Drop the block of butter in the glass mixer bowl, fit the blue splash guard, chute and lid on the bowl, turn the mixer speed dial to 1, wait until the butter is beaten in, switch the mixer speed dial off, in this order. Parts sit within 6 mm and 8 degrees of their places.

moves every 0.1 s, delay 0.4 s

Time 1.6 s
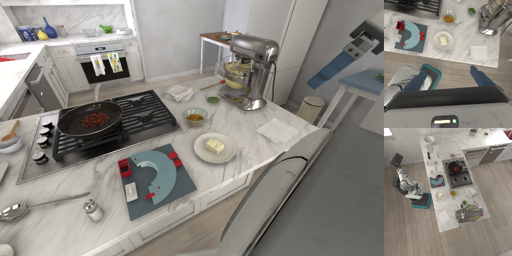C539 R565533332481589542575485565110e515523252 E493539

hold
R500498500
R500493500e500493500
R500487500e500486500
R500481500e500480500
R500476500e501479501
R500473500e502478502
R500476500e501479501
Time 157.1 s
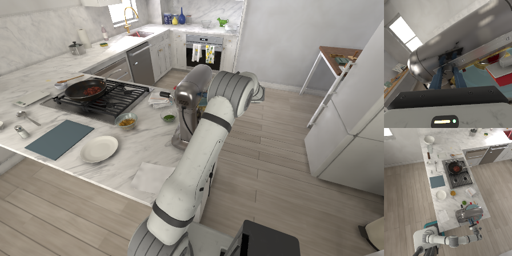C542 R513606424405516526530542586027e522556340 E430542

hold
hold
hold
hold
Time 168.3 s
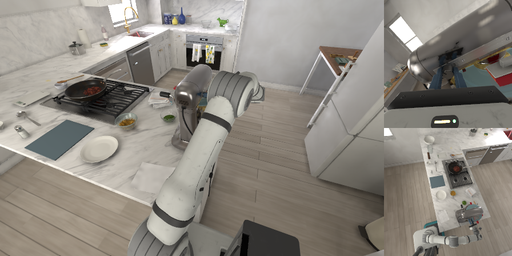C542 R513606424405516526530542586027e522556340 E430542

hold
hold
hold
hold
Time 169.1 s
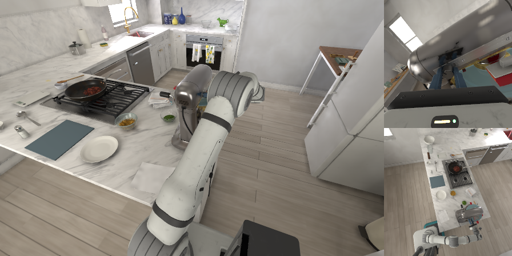C542 R513606424405516526530542586027e522556340 E430542

hold
hold
hold
hold
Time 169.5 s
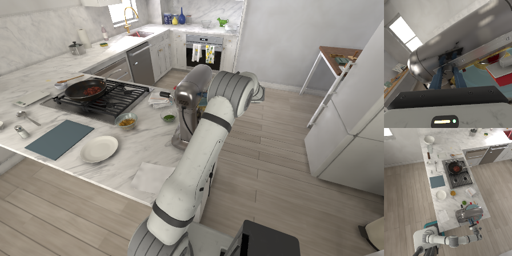C542 R513606424405516526530542586027e522556340 E430542

hold
hold
hold
hold
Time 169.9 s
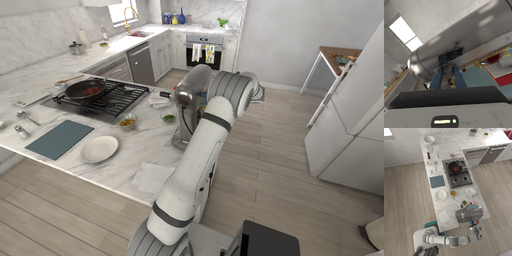C542 R513606424405516526530542586027e522556340 E430542

hold
hold
hold
hold
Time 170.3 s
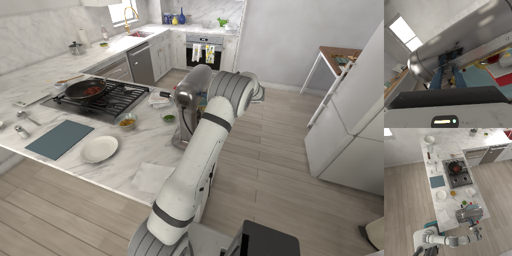C542 R513606424405516526530542586027e522556340 E430542

hold
hold
hold
hold
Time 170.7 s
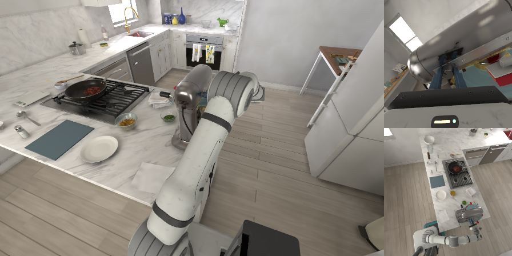C542 R513606424405516526530542586027e522556340 E430542

hold
hold
hold
hold
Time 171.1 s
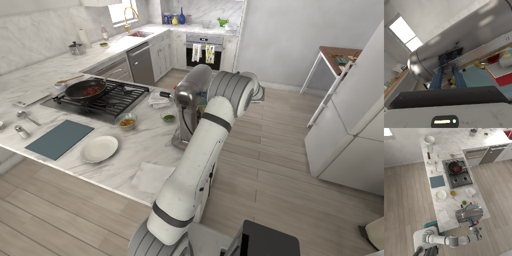C542 R513606424405516526530542586027e522556340 E430542

hold
hold
hold
hold
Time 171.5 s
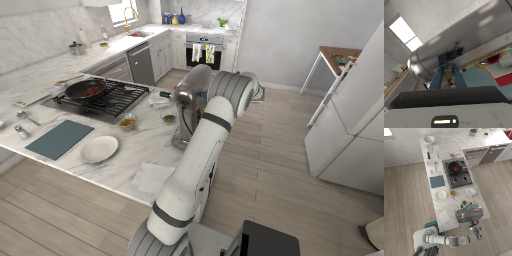C542 R513606424405516526530542586027e522556340 E430542

hold
hold
hold
hold
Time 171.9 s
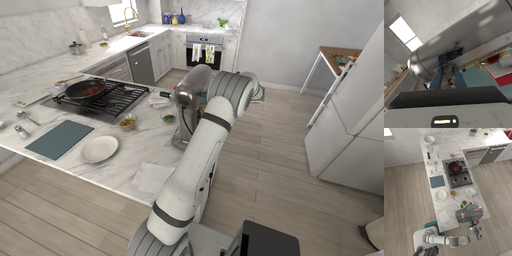C542 R513606424405516526530542586027e522556340 E430542

hold
hold
hold
hold
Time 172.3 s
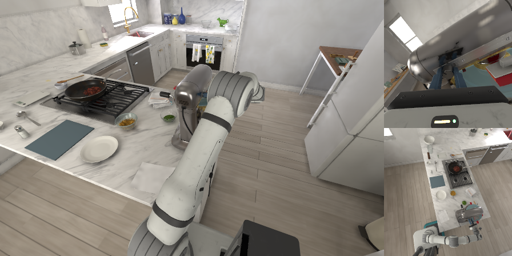C542 R513606424405516526530542586027e522556340 E430542

hold
hold
hold
hold
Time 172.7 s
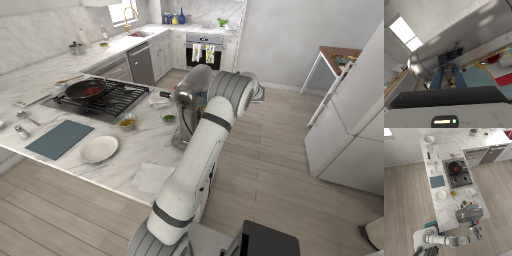C542 R513606424405516526530542586027e522556340 E430542

hold
hold
hold
hold
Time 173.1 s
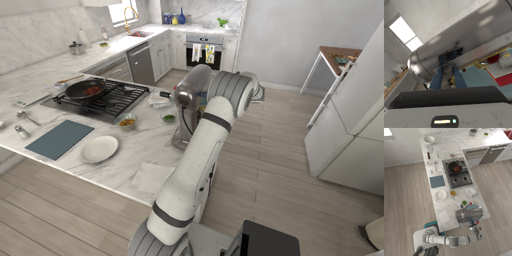C542 R513606424405516526530542586027e522556340 E430542

hold
hold
hold
hold
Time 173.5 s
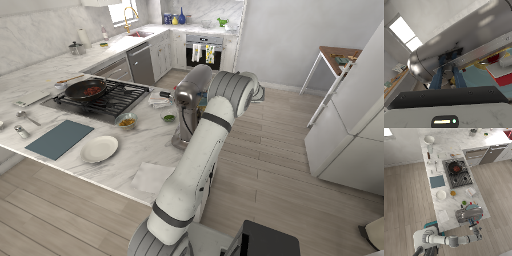C542 R513606424405516526530542586027e522556340 E430542

hold
hold
hold
hold
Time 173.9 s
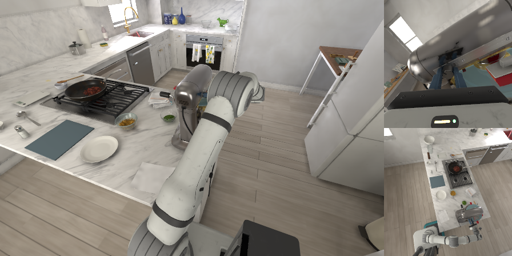C542 R513606424405516526530542586027e522556340 E430542

hold
hold
hold
hold
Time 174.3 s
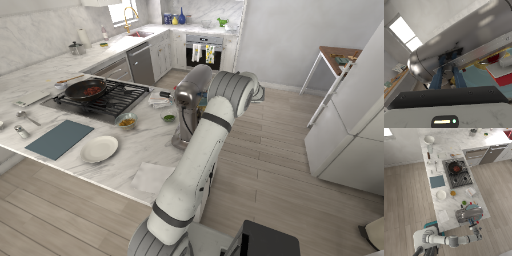C542 R513606424405516526530542586027e522556340 E430542

hold
hold
hold
hold
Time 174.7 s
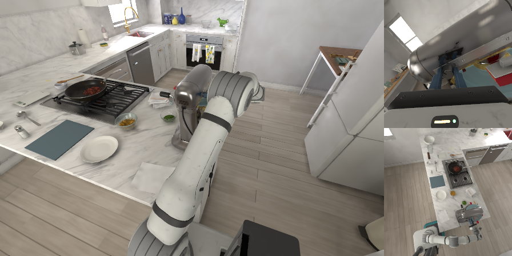C542 R513606424405516526530542586027e522556340 E430542

hold
hold
hold
hold
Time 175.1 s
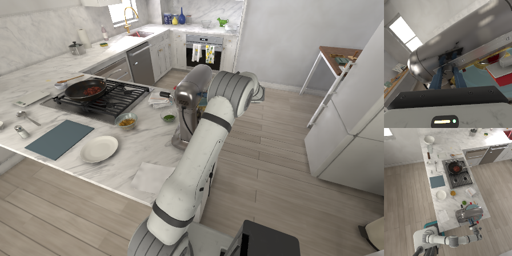C542 R513606424405516526530542586027e522556340 E430542

hold
hold
hold
hold
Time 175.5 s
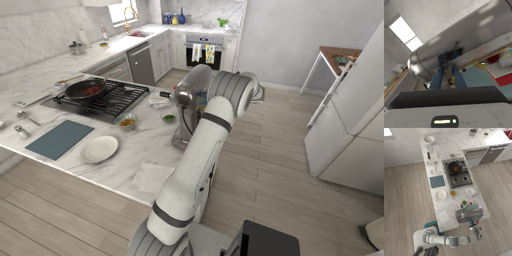C542 R513606424405516526530542586027e522556340 E430542

hold
hold
hold
hold
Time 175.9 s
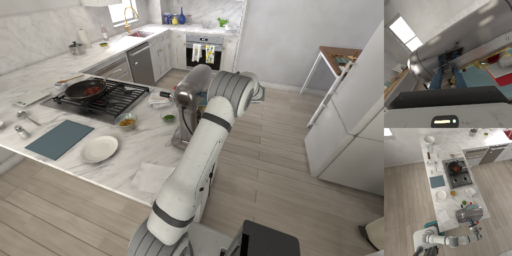C542 R513606424405516526530542586027e522556340 E430542

hold
hold
hold
hold
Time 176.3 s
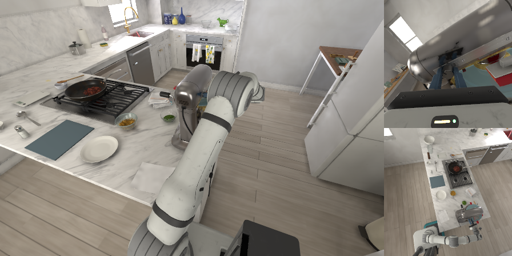C542 R513606424405516526530542586027e522556340 E430542

hold
hold
hold
hold
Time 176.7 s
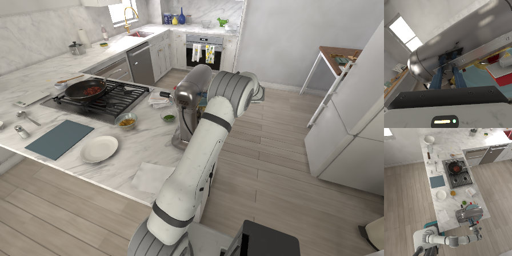C542 R513606424405516526530542586027e522556340 E430542

hold
hold
hold
hold
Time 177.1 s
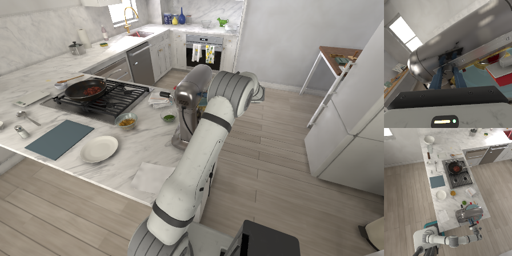C542 R513606424405516526530542586027e522556340 E430542

hold
hold
hold
hold
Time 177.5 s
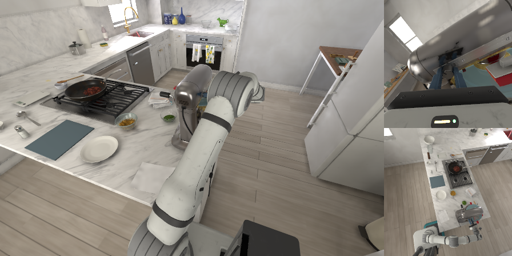C542 R513606424405516526530542586027e522556340 E430542

hold
hold
hold
hold
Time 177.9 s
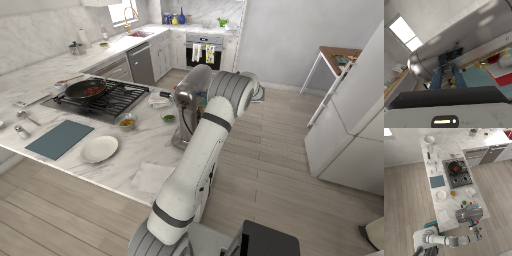C542 R513606424405516526530542586027e522556340 E430542

hold
hold
hold
hold
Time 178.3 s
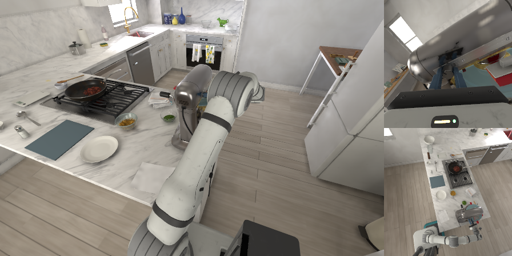C542 R513606424405516526530542586027e522556340 E430542

hold
hold
hold
R500500500504499498500
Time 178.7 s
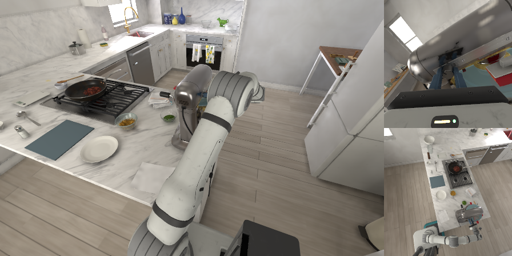C542 R513606424405516526530542586027e522556340 E430542

R500500500509499496500
R500500500514499495500
R500500500517499494500
R500500500518499494500
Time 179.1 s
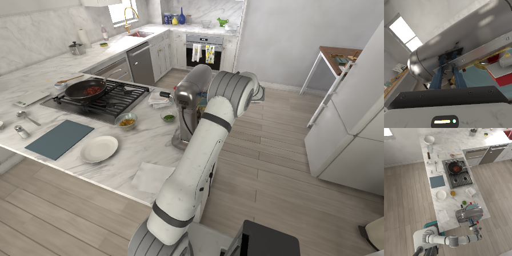C542 R513606424405516526530540586027e522556340 E430542

R500500500519500494500
R500500500519500494500
R500500500519499493500
R500500500519499493500
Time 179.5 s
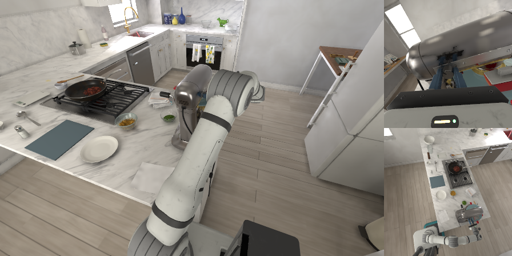C542 R513606425406518529532517593027e521554338 E430542

R500500500519499493500
R500500500519500493500
R500500499518500494500
R500500499516500494500
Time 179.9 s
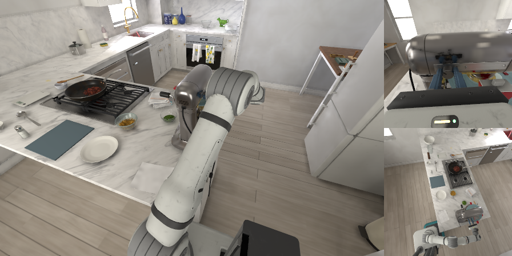C542 R513606425408517535532484593027e521552337 E430542

R500500499513500495500
R500500499508499497500
hold
hold
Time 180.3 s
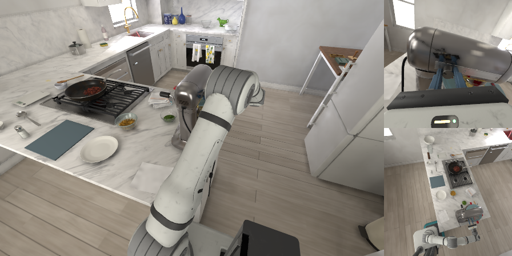C542 R513606425409516539530461587027e520551335 E430542

R500500499500500500517
hold
hold
hold
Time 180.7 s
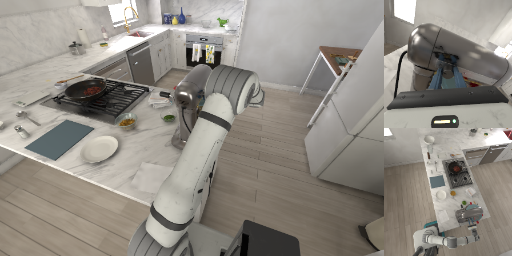C542 R513606425410516540529454584027e520550335 E430542

hold
hold
R502499499
R512498495
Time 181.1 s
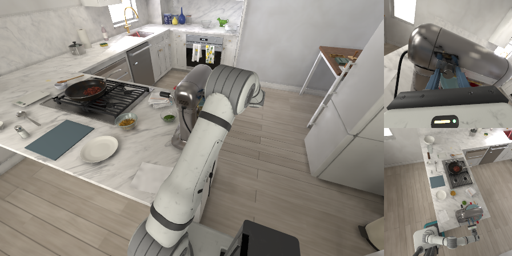C542 R513606424410516540529454584045e520550335 E430542

R524496490
R536494484
R541492482
R536493484
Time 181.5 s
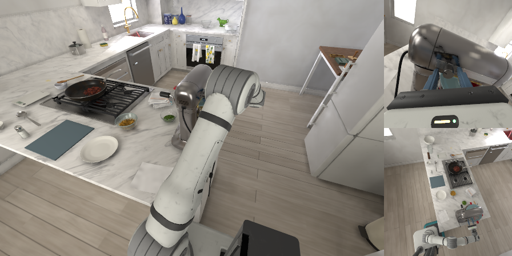C542 R515605424409516540529454584044e521550334 E430542

R525496489
R512498495
R504499498
hold
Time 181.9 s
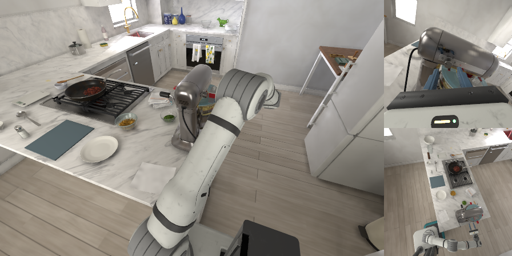C542 R531603416410516540529454584044e528552331 E430542

R500500500
hold
hold
hold
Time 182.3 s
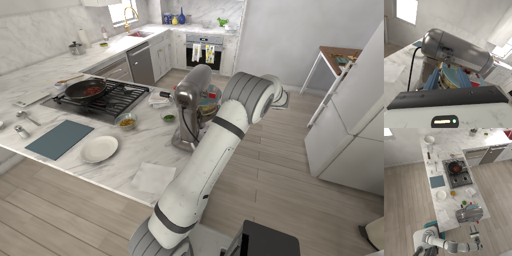C542 R534602415410516540529454584044e530553330 E430542

hold
hold
hold
hold
